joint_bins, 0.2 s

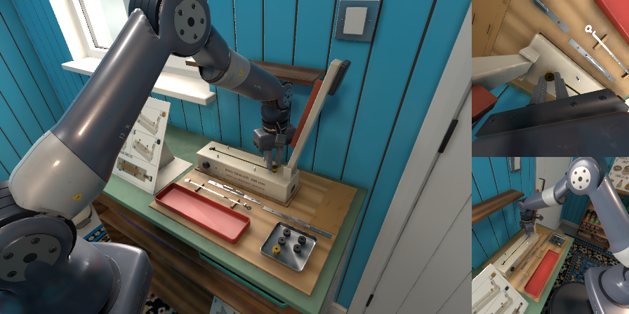R joints 43 59 64 0 57 116, 469 -389 104, 0 0 -100, -35 93 0, 19. Torso joints 584. Base. Camera -168 -311 600, 81 4 -59, 1 -100 -6

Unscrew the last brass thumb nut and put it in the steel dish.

128 127 131 128 127 45 35 128 128 128 128
